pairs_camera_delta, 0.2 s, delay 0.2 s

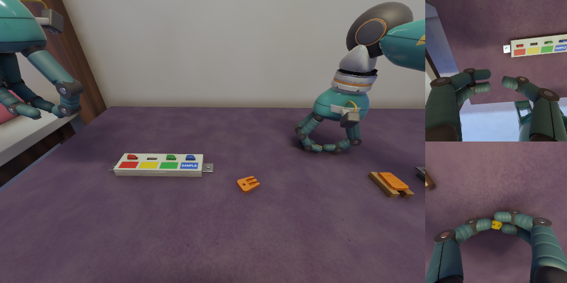R 252 21 387, -1 81 58, -94 -20 27, 8, tips 0 -15 129, 12 5 129, -12 15 130. L -239 -39 244, 0 81 58, 98 10 -15, 17, tips 0 18 130, 12 -16 130, -12 -16 130. Base. Head 0 36. Camera 244, 0 -81 -59

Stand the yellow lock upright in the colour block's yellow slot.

R: position x=-6 y=-18 z=-13 rotation rx=+1.0 ry=-2.5 rz=-2.5 grip=-4 thumb thumb_x=+0 thumb_y=+3 thumb_z=-1 index index_x=+0 index_y=+0 index_z=+0 middle middle_x=+0 middle_y=-4 middle_z=-1 | L: position x=+0 y=+0 z=+0 grip=+3 thumb thumb_x=+0 thumb_y=+2 thumb_z=+0 index index_x=+0 index_y=-2 index_z=+0 middle middle_x=+0 middle_y=-2 middle_z=+0 | base forward=+0 left=+0 turn_left=+0.0 | head pan=-0.1 tilt=-0.1
